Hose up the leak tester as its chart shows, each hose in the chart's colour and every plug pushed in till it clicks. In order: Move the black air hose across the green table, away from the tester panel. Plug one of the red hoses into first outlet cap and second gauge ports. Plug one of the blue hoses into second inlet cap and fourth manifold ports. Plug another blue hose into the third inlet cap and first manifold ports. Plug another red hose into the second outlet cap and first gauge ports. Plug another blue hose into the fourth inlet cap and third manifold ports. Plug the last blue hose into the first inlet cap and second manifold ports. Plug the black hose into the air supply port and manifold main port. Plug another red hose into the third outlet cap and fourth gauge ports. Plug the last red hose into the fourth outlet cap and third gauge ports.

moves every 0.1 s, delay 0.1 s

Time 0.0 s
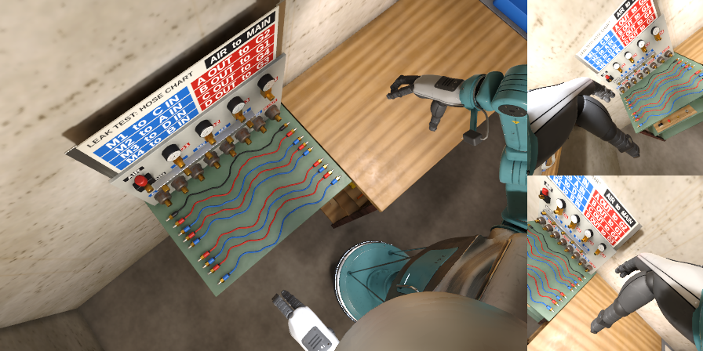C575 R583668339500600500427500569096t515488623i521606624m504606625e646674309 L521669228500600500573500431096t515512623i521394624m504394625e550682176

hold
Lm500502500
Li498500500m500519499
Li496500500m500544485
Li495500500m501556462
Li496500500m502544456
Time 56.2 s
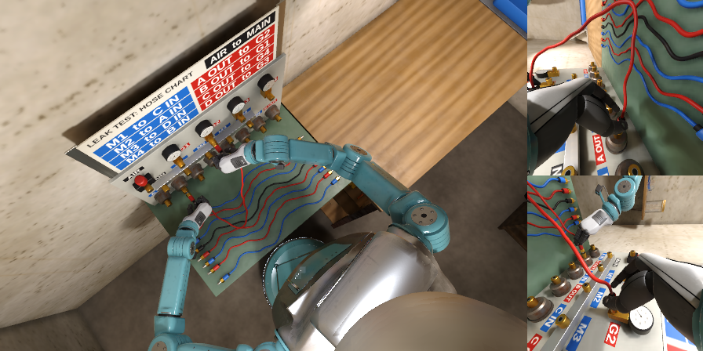C575 R467741334455571554423500437011t515529624i515565625m507543574e567740329 L438789303455573552424500435011t515472625i515434625m507457574e441734195

L501503500
L501505500t500496500i500502500
L501504501t500494500i500504500
L499502501i500504500
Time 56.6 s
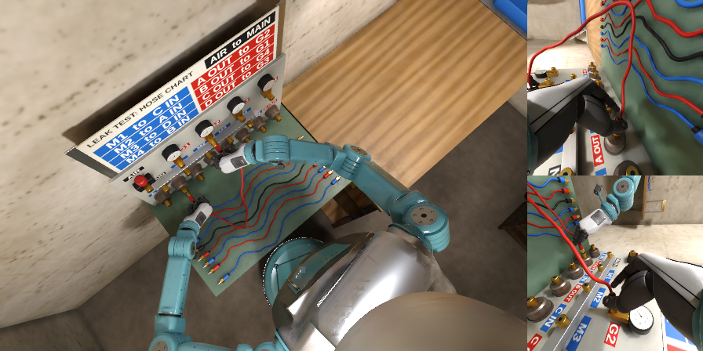C575 R467741334455571554423500437011t515529624i515565625m507543574e567740329 L438790303455572552424500435009t515470625i516435625m507457574e441735195

L499500501t500494500i500504500
L499500501t500495500i500505500
L499500501t500495500
Lt500500499i501505500
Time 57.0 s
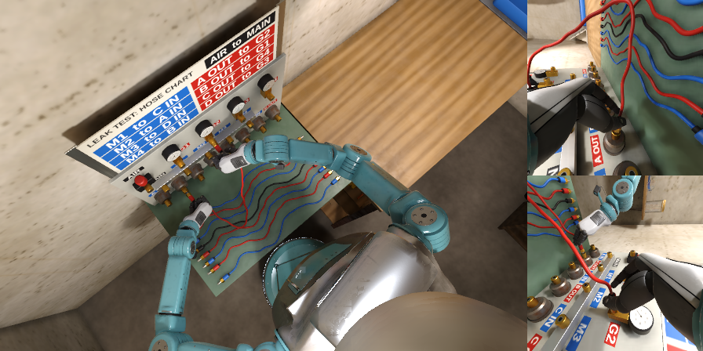C575 R467741334455571554423500437011t515529624i515565625m507543574e567740329 L438790303455573552424500435001t515464625i516440625m507457574e441735195

Li501505500
L500499501i501505500
L499499501t500492498i500506498
L498498502t501483495i502513494m500500497
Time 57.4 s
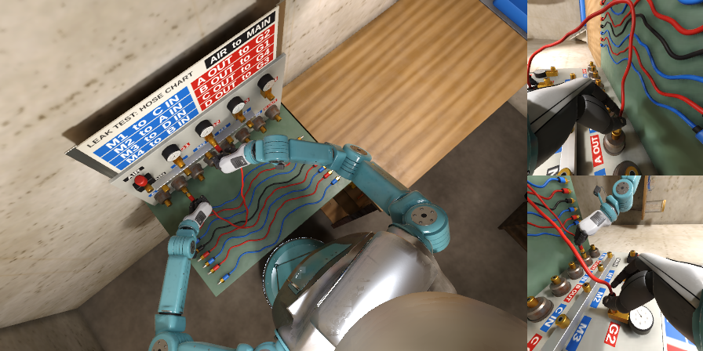C575 R467741334455571554423500437011t515529624i515565625m507543574e567740329 L438790303455573552424500435000t516465624i516444626m507457574e441735195

L495497504t501481494i502514493
L493496506t502479492i504518491m500500497
L490495508t502477491i504522490m500500497
L488495510t501474489i503525488m500500497
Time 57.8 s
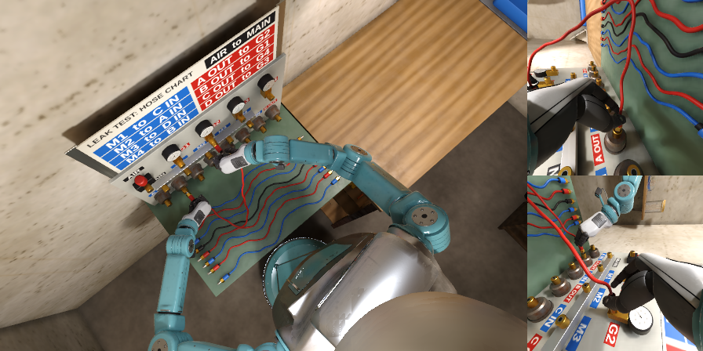C575 R467741333455571554423500437011t515529624i515565625m507543574e567740329 L437789304456573552424500435000t519461624i521444625m507457571e441734196

L487495510t499471486i498528485m500500497
L487494511t500469484i502532482m500500497
Lt501468483i504533481m500500497
L487495511m500500497
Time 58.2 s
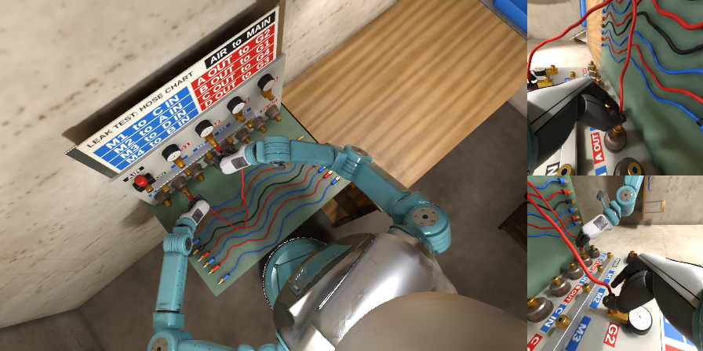C575 R467741333455571554423500437011t515529624i515565625m507543574e567740329 L436789304457574551423499436000t519460624i518443625m507456567e441734198

Lm500500497
hold
hold
L486494512m500499499
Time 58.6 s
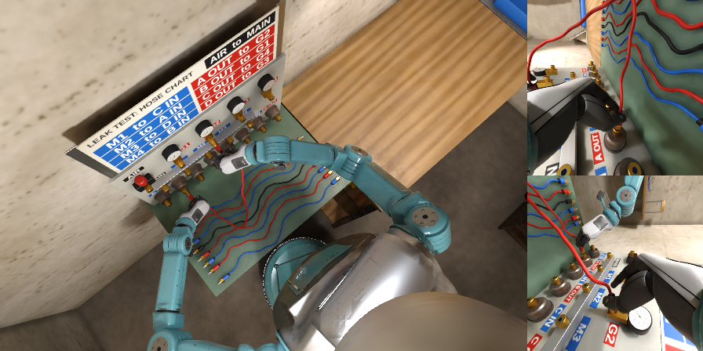C575 R467741333455571554423500437011t515529624i515565625m507543574e567740329 L436789304457574551423499436000t519460623i518443625m507456564e441734198

L484494512
hold
hold
hold
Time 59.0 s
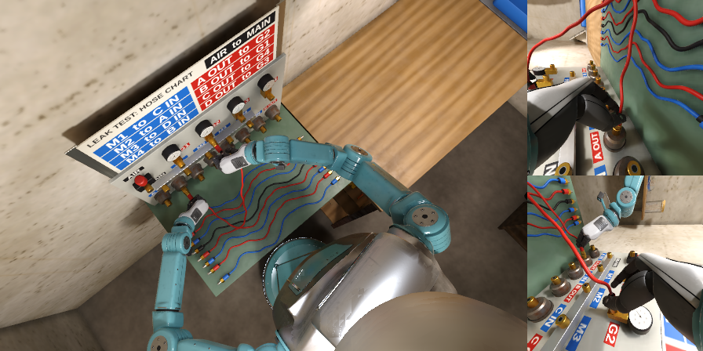C575 R467741333455571554423500437011t515529624i515565625m507543574e567740329 L435790305457575551423499436000t519460624i518443625m507456563e440733199

hold
hold
L494496507
L500499503
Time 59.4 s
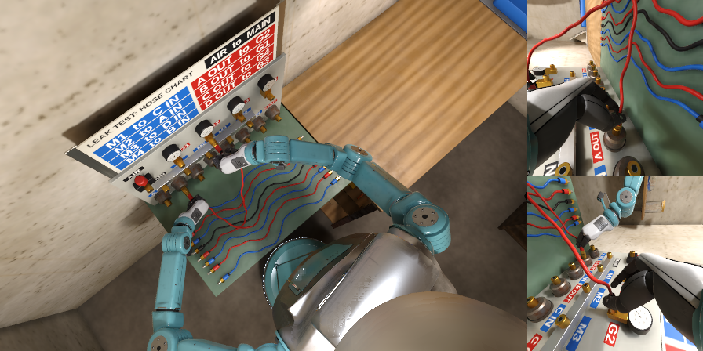C575 R467741333455571554423500437011t515529624i515565625m507543574e567740329 L435790305457574551423499436000t519460624i518443625m507456563e441733199

L502500502e499499498
L503500501i505533482
Lt501477489i504524488m500500502
L501500502t498496497i500507496m500500504
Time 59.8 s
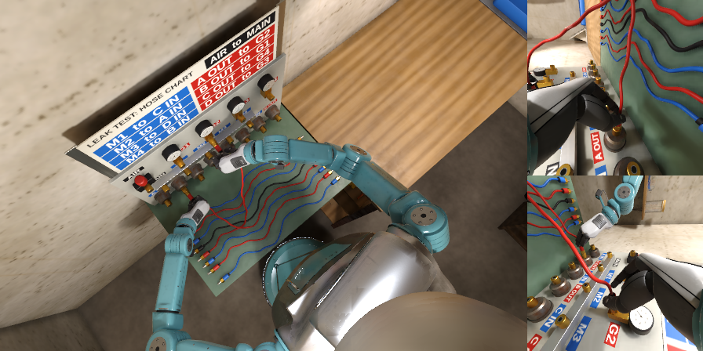C575 R467741334455571554423500437011t515529624i515565625m507543574e567740329 L436790305455573552424499435000t518460624i517443625m507456563e440733197

R500500500 Lt498510501i499494500m500500507
L501499502t498511501i499492501m500501505
R502497498 L502496499t498511501i499490501m500500503
R504494495 L503493496t498508500i499495500m500500502
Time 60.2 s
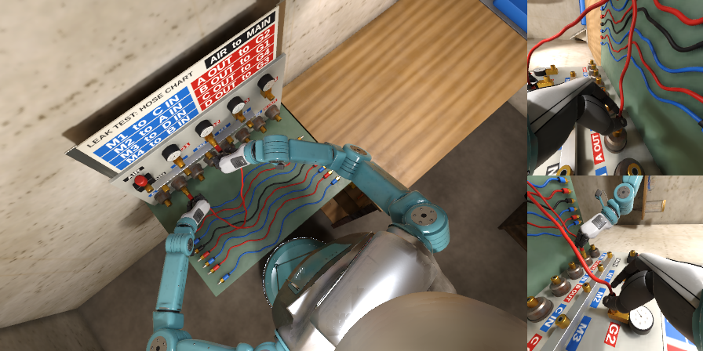C575 R467741334455571554423500437011t515529624i515565625m507543574e567740329 L436790305455572552424500435007t516469624i515438625m507456569e440734197

R507487494500502500500 L505489494500498500500t500502500i500499500m500500502
R509483494500504500500 L507485495500496500500t500499500
R512480497500507500500 L507483496500493500500m499500502
R515481501500510500500t500501500i500498500 L505483496500489500500t500496500i500502500m499500503
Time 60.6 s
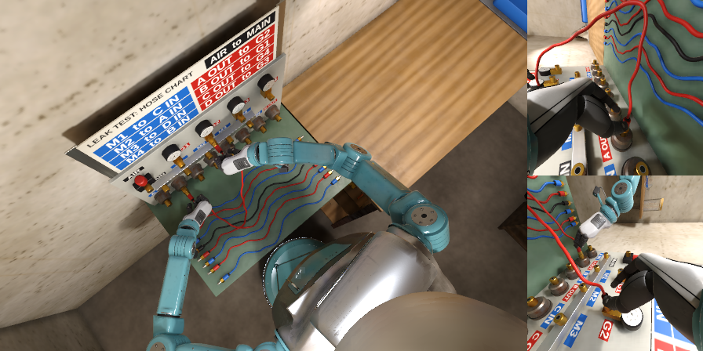C575 R470735331457571556420499440011t515529624i515565625m507543574e566739330 L439784303453572550427500432012t515473624i515435625m507456571e440733194

R518488507500514500500t500503500i501497500 L502486495500485500500t500495499i500505499
R521497512500518500500t501514496i502486496m500500497 L500489494500482500500t501484495i502515495m500500499
R525509515500519500500t500501500i500499500m499500500 L499492492500480501500t500496499i500505499m500500501
R528518515500519500500t501512496i502488496m500500498 L498494490501480501500t501488496i502511496m500500498
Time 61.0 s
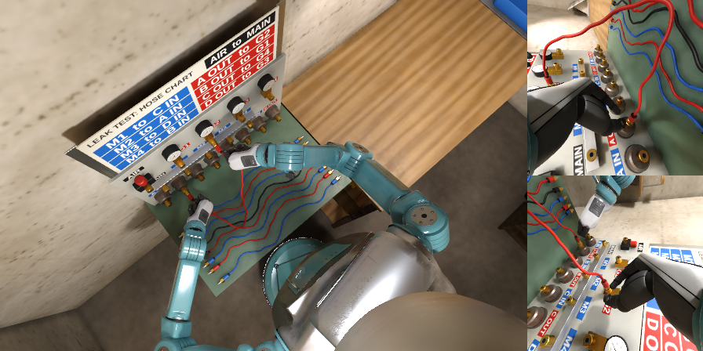C575 R479732335471571564409499459000t516535623i516558623m507543573e567739331 L439779300443572538444500417000t515463622i516444623m506456573e443738192

R529523515500519500500t499494502i499506502m500500501 L497497489501480501500t500504502i499496502m500500501
R528526515501520500500t501506498i501494498m500500499 L496500488501480500500t500507502i499493502m500500501
R528530516501520500500t499493502i498508502m500500501 L495503488501480500500
R528533517500519500500t500495502i499505502 L494506488500480501500
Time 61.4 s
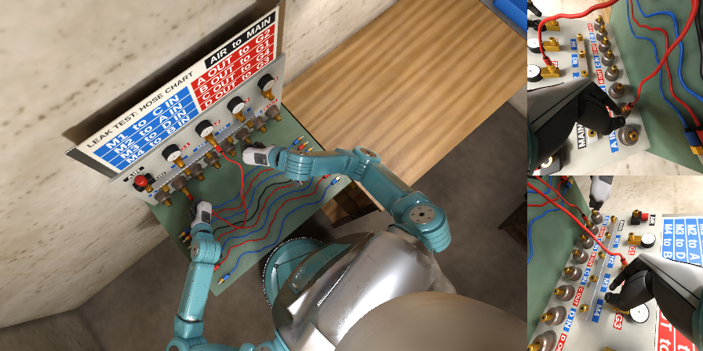C575 R493744343492571570401499490000t516537622i516556623m506543573e578748328 L437778294433572518474501403004t515467624i516440625m506456574e451748191

R528537518500519500500 L494509489500480501500
R528540518500519500500 L495511490500480501500
R527542518500519500500t500499500i500501500 L495513491500480501500
R527542518500519500500 L496514492500481501500
